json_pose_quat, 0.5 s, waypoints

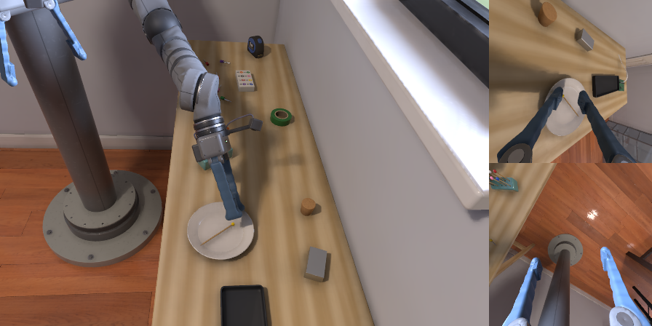R 389 -147 1051, 0 0 -100, 0 -100 0, 124. L 795 -37 849, 66 -26 -70, 38 -69 61, 33. Camera 1037 -371 1414, -39 57 -72, 77 63 8
{"right": {"position": [0.389, -0.147, 1.051], "rotation": [0.001, -1.000, 0.001, 0.000], "gripper": 0.124}, "left": {"position": [0.795, -0.037, 0.849], "rotation": [0.252, 0.873, 0.301, 0.291], "gripper": 0.033}}

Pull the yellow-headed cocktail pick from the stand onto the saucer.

{"left": {"position": [0.767, -0.025, 0.943], "rotation": [0.252, 0.873, 0.302, 0.289], "gripper": 0.070}}
